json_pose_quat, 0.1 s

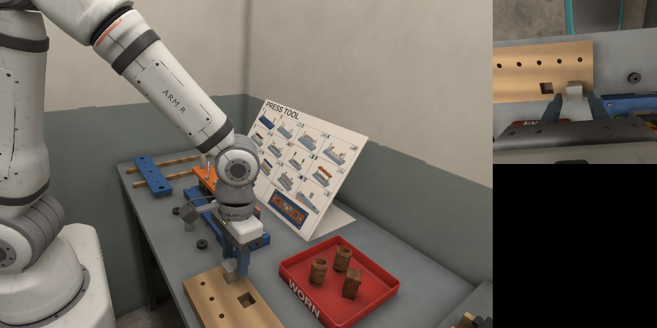R 397 -174 72, 1 0 -100, -3 100 0, 46. Base. Camera 187 -529 490, 48 76 -44, 85 -52 4
{"arm": {"position": [0.397, -0.174, 0.072], "rotation": [0.003, -0.013, 1.000, -0.001], "gripper": 0.046}, "base": [0.000, 0.000, 0.000]}

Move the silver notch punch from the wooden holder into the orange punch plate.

{"arm": {"position": [0.397, -0.174, 0.071], "gripper": 0.006}}
